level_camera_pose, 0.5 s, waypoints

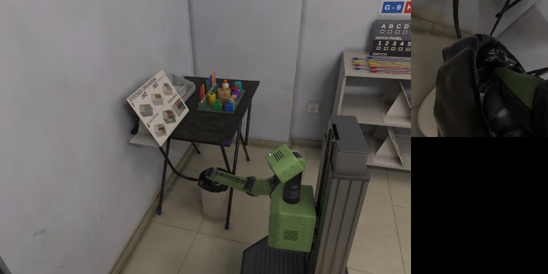R -19 1424 1629, 21 98 -2, -14 5 99, 50, tips 15 14 124, 21 80 126, 4 80 125, -12 79 122. Base. Camera 1628, -3 53 85, 100 6 0
R495856657521598498486505599050t500500500i500500500m500500500r500500500 B500500500

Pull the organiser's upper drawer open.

R489818652509596528468476592050t500499500
